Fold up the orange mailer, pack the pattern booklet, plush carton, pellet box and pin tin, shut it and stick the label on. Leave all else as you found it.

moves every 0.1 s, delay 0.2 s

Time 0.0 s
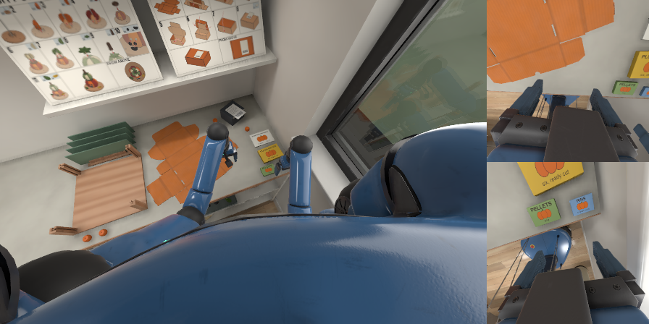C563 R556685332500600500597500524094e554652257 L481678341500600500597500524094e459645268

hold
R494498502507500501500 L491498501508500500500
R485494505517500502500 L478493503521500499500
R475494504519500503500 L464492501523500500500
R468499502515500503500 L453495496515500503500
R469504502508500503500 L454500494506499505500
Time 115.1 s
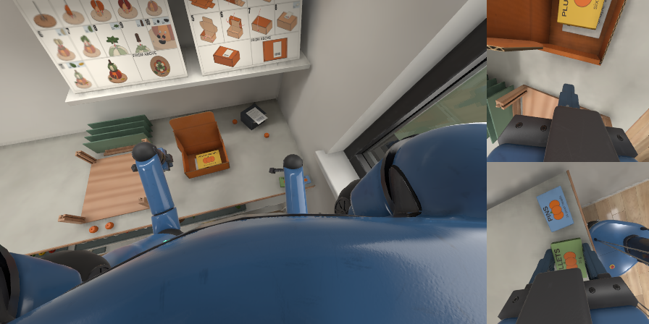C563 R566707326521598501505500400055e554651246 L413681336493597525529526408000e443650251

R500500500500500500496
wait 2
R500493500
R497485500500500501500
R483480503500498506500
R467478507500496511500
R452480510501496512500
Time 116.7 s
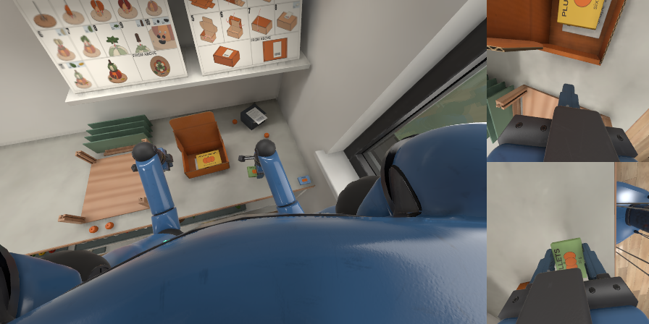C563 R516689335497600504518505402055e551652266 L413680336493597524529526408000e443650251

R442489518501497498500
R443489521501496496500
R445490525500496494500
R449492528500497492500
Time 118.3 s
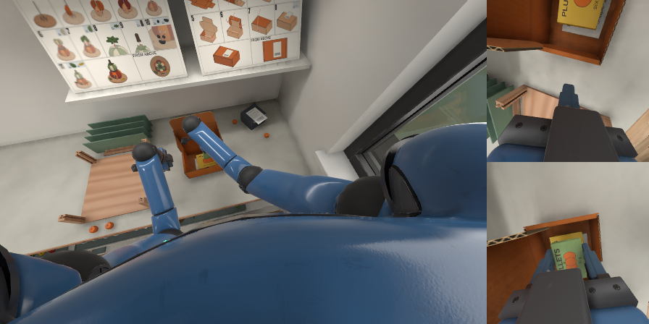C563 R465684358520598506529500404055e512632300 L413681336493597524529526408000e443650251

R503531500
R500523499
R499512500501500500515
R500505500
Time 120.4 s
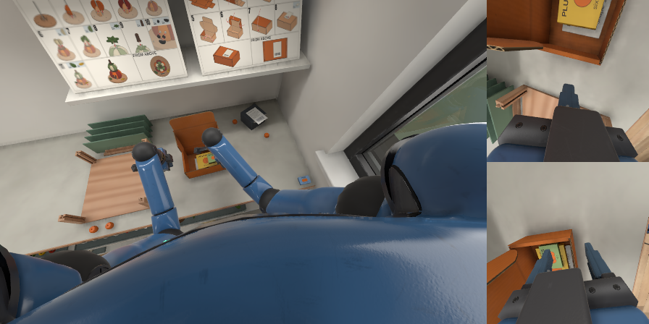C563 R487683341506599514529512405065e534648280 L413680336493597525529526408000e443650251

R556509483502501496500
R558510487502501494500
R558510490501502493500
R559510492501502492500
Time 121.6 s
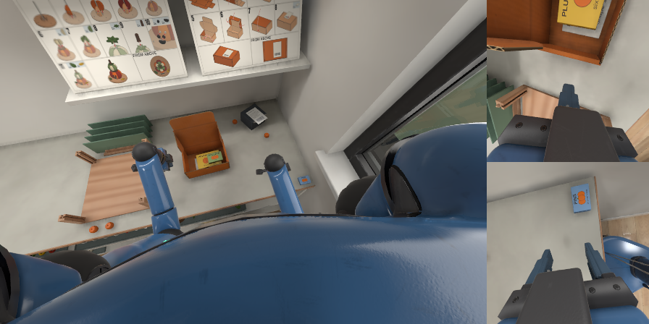C563 R565694331544588519527507404065e559650244 L413681336493597525529526408000e443650251

R555508496501502480500
R543510496501502480500
R530510497501503482500
R516506498501502488500
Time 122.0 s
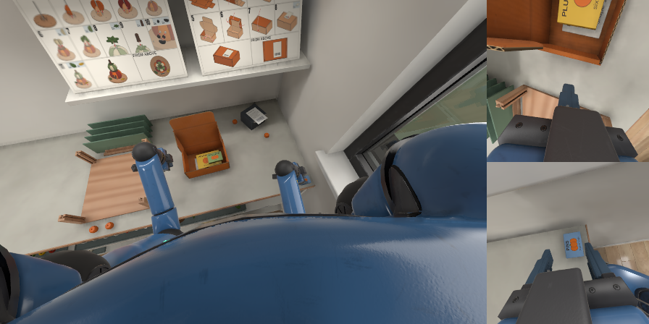C563 R584698330565574518524502403065e556649240 L413681336493597525529526408000e443650251

hold
hold
hold
R499507500500499500500
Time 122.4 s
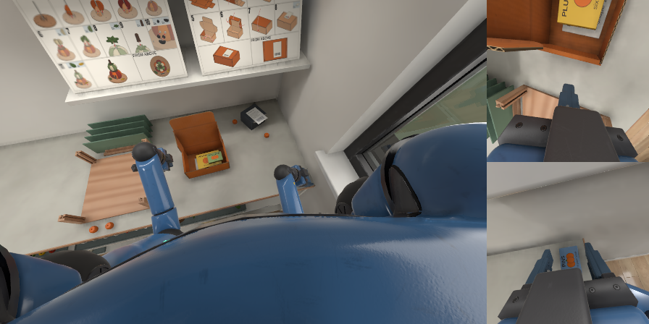C563 R588699329572567517523500403065e557650240 L413681336493597524529526408000e443650251

R498513500
R499513500500499500500
R500509500
R500505500
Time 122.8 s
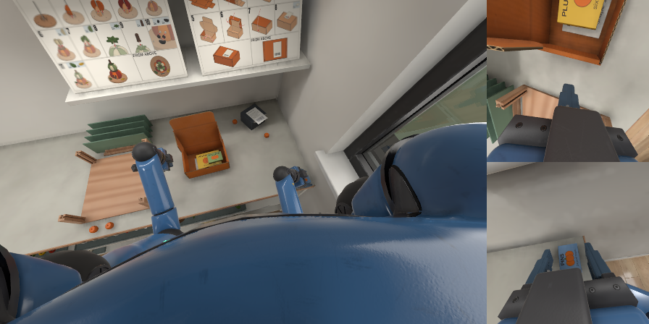C563 R588704329572567518524500403065e557650241 L413681336493597524529526408000e443650251

hold
hold
R500500500500500500474
hold
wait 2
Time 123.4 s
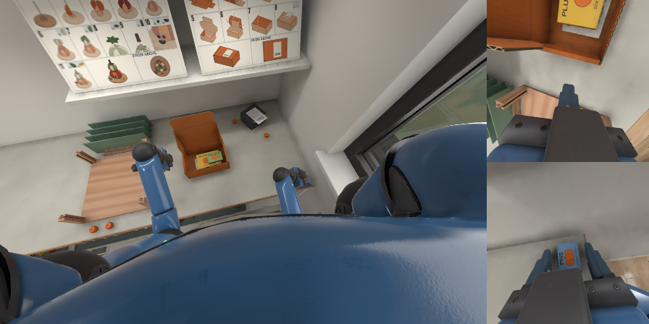C563 R588705329572567518524500403065e557650241 L413681336493597525529526408000e443650251

hold
hold
hold
R500500500500500500496
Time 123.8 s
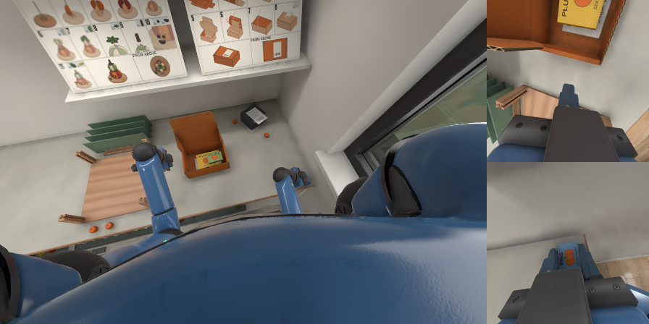C563 R588705329572567518524500403041e557650241 L413681336493597525529526408000e443650251

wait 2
R500493500
R497486500499499501500
R485481503497492504500
R470479506495485507500
R456481509494482508500
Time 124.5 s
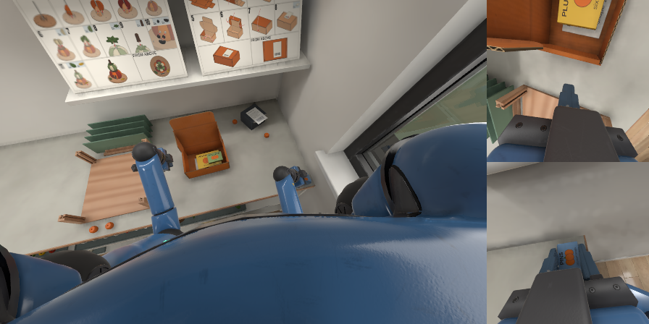C563 R583699330568570522532498405041e557649239 L413681336493597524529526408000e443650251

R446484511495481507500
R442487512496481507500
R441488512496481506500
R441489512497481505500
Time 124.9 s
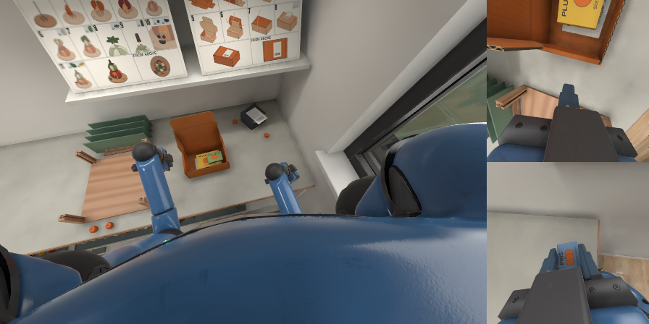C563 R559692334552578534558496419041e562649241 L413681336493597525529526408000e443650251

R440490512498481505500
R440491512499482505500
R439491512499481504500
R439491512500481504500
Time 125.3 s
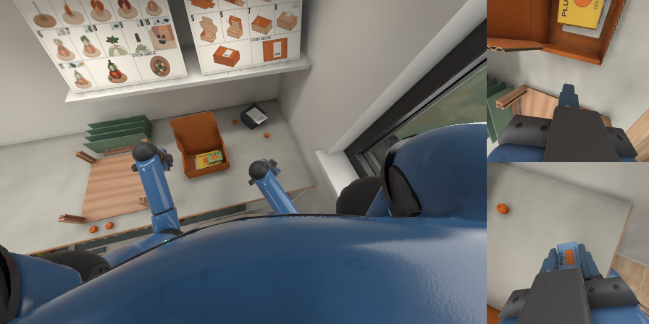C563 R536688339538582543577498436041e562651250 L413681336493597524529526408000e443650251

R439491512501481503500
R439492512502481503500
R439492512503481502500
R439492512503481501500
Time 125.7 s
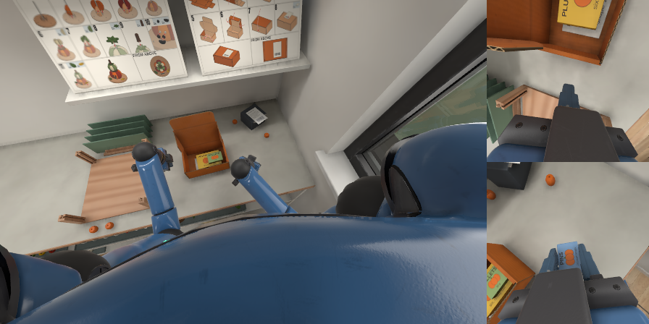C563 R506684344519582554593503464041e555652260 L413681336493597524529526408000e443650251

R439493512504482501500
R439494512505483501500
R439494512505483501500
R439495513506483500500
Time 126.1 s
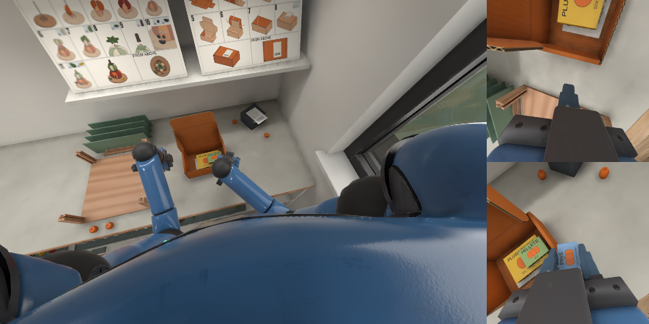C563 R479681349503579562599505490041e544651268 L413681336493597524529526408000e443650251

R440496513507483500500
R442498512507483499500
R446500512507484499500
R456504512507486499500
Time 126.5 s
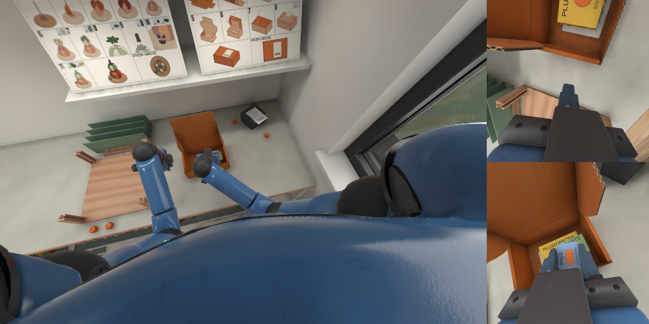C563 R453680354488572568599503515041e531648274 L413681336493597524529526408000e443650251

R470506510507488499500
R485504505504492500500
R496501501
R500500500
